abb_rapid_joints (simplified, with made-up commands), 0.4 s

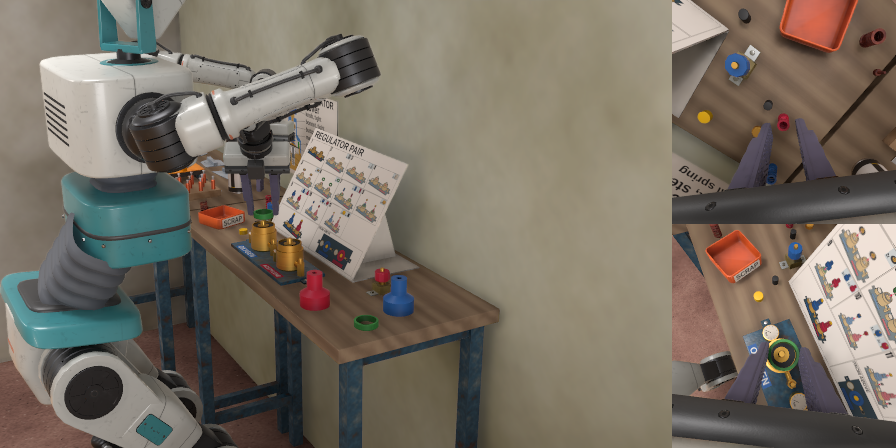R joints 110 18 -111 128 -108 50 59, 347 56 100, 24 39 -89, 86 -52 1, 41. L joints 98 56 -107 92 94 -80 78, 491 338 55, 0 0 -100, -69 72 0, 32. Torso joints 254. Base. Camera -354 -1477 629, 47 82 -32, 87 -50 0
T_ROB_R: MoveAbsJ [110.3,18.1,-110.7,127.6,-108.2,50.5,59.0], v10, fine, tool0;
T_ROB_R: g_MoveTo 41.2;
T_ROB_L: MoveAbsJ [98.2,56.4,-106.8,92.2,93.8,-79.9,78.5], v10, fine, tool0;
T_ROB_L: g_MoveTo 32.3;
Set_torso [254.3];
Set_base [0.0,0.0,0.0];

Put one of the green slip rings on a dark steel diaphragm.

T_ROB_R: MoveAbsJ [108.5,16.9,-111.8,127.1,-111.5,50.1,61.0], v40, fine, tool0;
T_ROB_R: g_MoveTo 38.4;
T_ROB_L: MoveAbsJ [98.3,56.5,-106.8,92.2,93.9,-79.9,78.4], v10, fine, tool0;
